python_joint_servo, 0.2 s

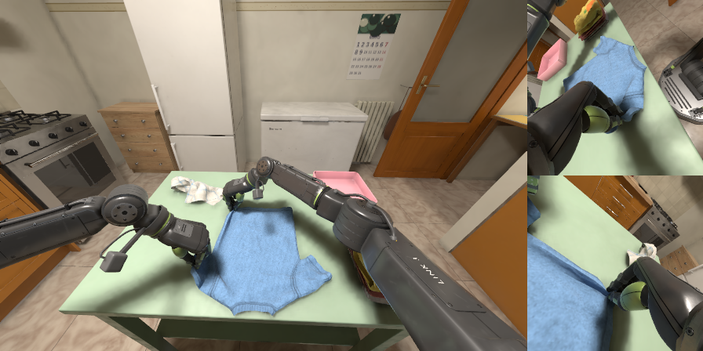R joints 77 -1 -78 44 106 -56 -52, 574 131 827, 2 15 -99, 9 98 15, 0, tips 14 43 124, 22 51 126, 3 50 125, -12 47 122, -28 49 109. L joints 82 69 -84 127 101 -62 -28, 343 185 863, -1 9 -100, -13 99 9, 0, tips 14 -42 125, 22 -52 126, 2 -50 126, -13 -46 121, -27 -49 109. Torso joints 325. Base. Camera 110 4 1310, 81 2 -58, 2 -100 0
right.servo_j([1.344, -0.022, -1.356, 0.765, 1.852, -0.983, -0.910])
right.gripper.move(0.000)
right.move_thumb(0.014, 0.043, 0.124)
right.move_index(0.022, 0.051, 0.126)
right.move_middle(0.003, 0.050, 0.125)
right.move_ring(-0.012, 0.047, 0.122)
right.move_little(-0.028, 0.049, 0.109)
left.servo_j([1.433, 1.203, -1.467, 2.217, 1.759, -1.082, -0.485])
left.gripper.move(0.000)
left.move_thumb(0.014, -0.042, 0.125)
left.move_index(0.022, -0.052, 0.126)
left.move_middle(0.002, -0.050, 0.126)
left.move_ring(-0.013, -0.046, 0.121)
left.move_little(-0.027, -0.049, 0.109)
torso.move(0.325)
base.move(0.000, 0.000, 0.000)

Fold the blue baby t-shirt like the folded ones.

right.servo_j([1.329, 0.028, -1.342, 0.816, 1.901, -0.959, -0.951])
right.move_thumb(0.021, 0.082, 0.100)
right.move_index(0.018, 0.025, 0.112)
right.move_middle(0.005, 0.039, 0.119)
left.servo_j([1.482, 1.116, -1.458, 2.219, 1.746, -1.138, -0.380])
left.move_thumb(0.021, -0.086, 0.100)
left.move_index(0.018, -0.025, 0.113)
left.move_middle(0.005, -0.038, 0.119)
left.move_ring(-0.013, -0.046, 0.122)
